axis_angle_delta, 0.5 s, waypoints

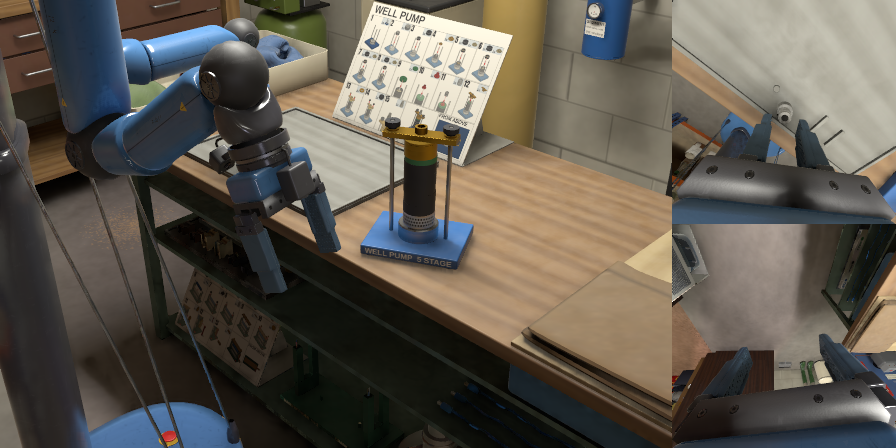R 293 -495 288, 24 -27 -93, 75 66 0, 94. L 333 331 89, 0 0 -100, 88 -48 0, 35. Base. Camera 156 -1302 794, 19 85 -49, 97 -23 -2

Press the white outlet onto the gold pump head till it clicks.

right position: 0.0 0.0 0.0
left position: 0.1 -0.2 -1.0; rotation: 0.87 0.37 -0.32 0.2
base: 0.0 0.0 0.0
